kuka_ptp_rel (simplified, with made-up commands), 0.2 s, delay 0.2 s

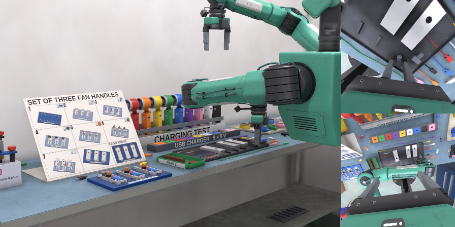R joints 124 10 -88 77 -59 104 -109, 536 34 1236, 0 0 -100, 0 -100 0, 110. L joints 81 0 -94 95 80 -87 125, 447 -142 828, 0 0 -100, 48 -88 0, 28. Torso joints 565. Base. Camera -766 1495 1255, 73 -67 -15, -68 -73 0

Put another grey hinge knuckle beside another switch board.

L: PTP_REL {A1 0.27, A2 -0.05, A3 0.31, A4 0.15, A5 0.29, A6 -0.31, A7 0.14}
L: GRIP(20.1)
